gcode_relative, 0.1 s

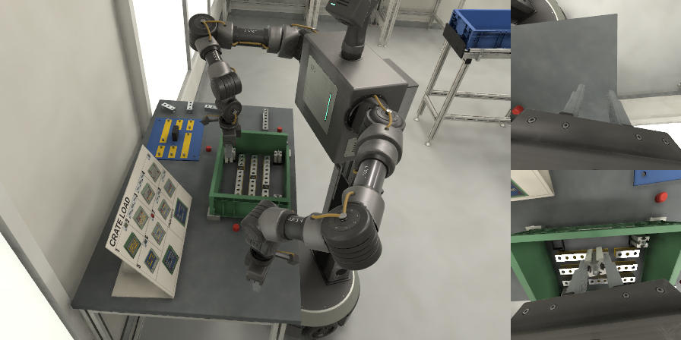R 394 -135 167, 0 -1 -100, -16 -99 1, 29. L 420 390 110, 0 1 -100, 61 80 1, 40. Base. Camera 635 927 1096, -23 -69 -68, -96 27 5

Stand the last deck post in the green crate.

T1 G91 G1 X6.9 Y21.0 Z-8.1 A0.2 B-0.1 C-1.7 S0.0
